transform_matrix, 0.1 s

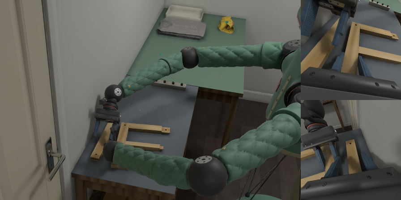R 886 243 57, -2 81 -58, 100 2 0, 62. L 803 256 19, 12 -80 -59, -99 -15 0, 40. Camera 434 1501 1156, 16 -81 -56, -97 -23 6
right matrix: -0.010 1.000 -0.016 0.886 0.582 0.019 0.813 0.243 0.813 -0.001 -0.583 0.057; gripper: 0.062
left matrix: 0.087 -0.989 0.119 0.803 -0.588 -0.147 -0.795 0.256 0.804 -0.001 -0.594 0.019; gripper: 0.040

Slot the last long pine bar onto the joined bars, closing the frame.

right matrix: -0.010 1.000 -0.015 0.887 0.583 0.018 0.812 0.243 0.812 -0.001 -0.583 0.051
left matrix: 0.086 -0.989 0.120 0.803 -0.589 -0.148 -0.794 0.256 0.803 -0.002 -0.596 0.018; gripper: 0.030
